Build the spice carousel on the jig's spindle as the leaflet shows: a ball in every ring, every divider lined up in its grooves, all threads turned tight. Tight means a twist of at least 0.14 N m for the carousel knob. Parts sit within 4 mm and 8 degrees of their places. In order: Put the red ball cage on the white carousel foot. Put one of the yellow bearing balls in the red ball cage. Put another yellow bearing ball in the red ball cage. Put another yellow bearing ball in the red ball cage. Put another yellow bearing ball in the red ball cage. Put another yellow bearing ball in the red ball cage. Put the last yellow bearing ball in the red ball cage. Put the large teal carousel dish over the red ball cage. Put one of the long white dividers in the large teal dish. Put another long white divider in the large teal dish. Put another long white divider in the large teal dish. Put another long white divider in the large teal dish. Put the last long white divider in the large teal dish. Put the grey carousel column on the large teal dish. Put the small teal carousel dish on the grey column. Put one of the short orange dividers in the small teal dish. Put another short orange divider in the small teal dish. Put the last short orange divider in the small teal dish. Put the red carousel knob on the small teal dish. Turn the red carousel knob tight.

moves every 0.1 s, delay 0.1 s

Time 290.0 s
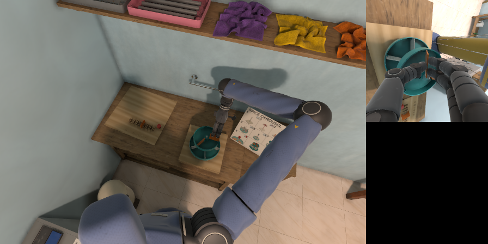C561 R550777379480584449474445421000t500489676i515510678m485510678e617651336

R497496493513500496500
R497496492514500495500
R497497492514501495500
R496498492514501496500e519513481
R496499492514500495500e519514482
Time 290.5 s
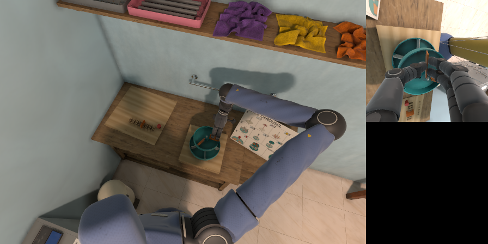C561 R549776376488595470470468410000t500489676i515510678m485510678e627653325

R496500493513500495500
R495500493512500496500
R496500494509500496500
R498503497505499498500
R499504499
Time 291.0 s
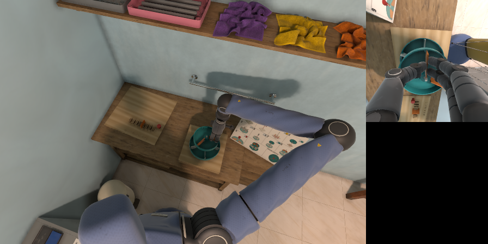C561 R548777374496599490468489406000t500489676i515510678m485510678e631655320

R500505499
R499504499
R499503499500499500500
R499502499
hold
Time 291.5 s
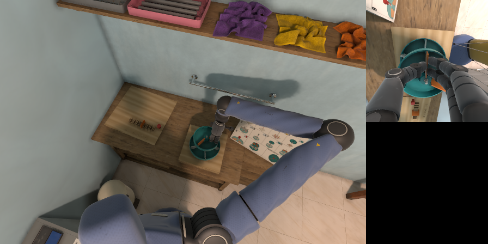C561 R548780374496599490470489405000t500489676i515510678m485510678e631656321

hold
hold
Rt500506498i500495498m500495498
Rt500501500i500499500m500499500
Rt500499500i500501500m500501500
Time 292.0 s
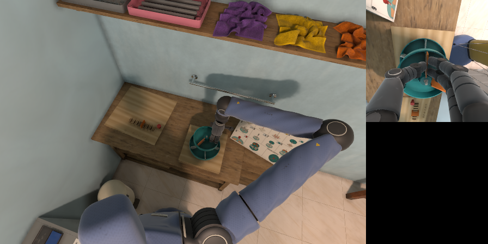C561 R548781374496599490470489405000t500488677i515510678m485510678e631656321

Rt500497500i500503500m500503500
Rt500496500i500504500m500504500
hold
Rt500497500i500503500m500503500
hold
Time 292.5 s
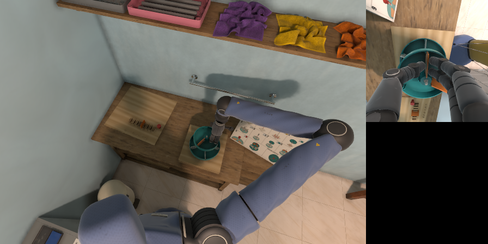C561 R548781374496599490470489405009t500483677i515515678m485515678e631656321

hold
Ri500501500m500501500
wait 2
R499488499t500502500i500499500m500499500
R497478500500499499500t500505498i500496499m500496499
R484475504500495499500t500502499i500499499m500499499e488484509
R468480510500491500500t500505498i500496499m500496499e475480523
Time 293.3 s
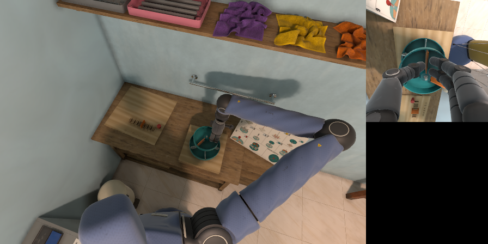C561 R545774375497599490473490404005t500486675i515514677m485513677e629652322

R455489517500487500500t500500501i500500501m500500501e464481535
R450498520500484500500t500503499i500497499m500497499e458486541
R448503520500483500500t500497502i500501501m500501501e455490542
R447504519501483500500t500497501e453492540
R449507517501484500500m500502501e455496536
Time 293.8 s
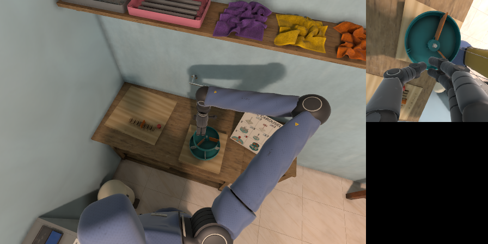C561 R519773386501599490501490401004t500486676i515513678m485513678e604643344

R449510517501484501500e453501535
R449514517501484501500e453504533
R450517517501484501500e453506531
R450520516501485501500e452510530
R450521516502485501500e451512528
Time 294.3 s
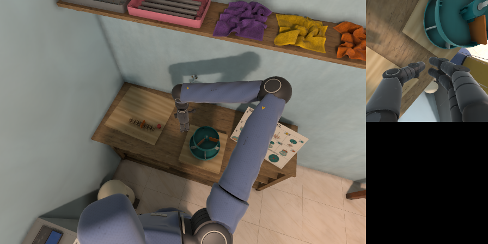C561 R492782396503599490530490405007t500485677i515513678m485514678e576644363

R452523515502485501500e452515525
R452524515502484501500e451517523
R452525516502485501500e450518521
R452525516501485501500e448519519
R452525516501485501500e449518516
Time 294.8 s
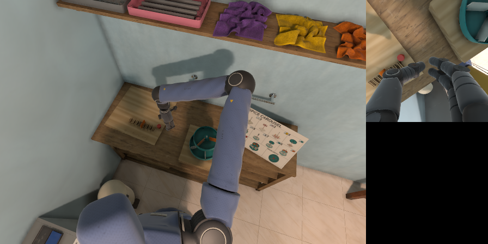C561 R466796405505600492556491418007t500485677i515513678m485514678e547651375

R452524517502485501500
R453523518502485501500
R452522519502484501500e452530511
R453520521502484501500e456534509
R454519522501485501500
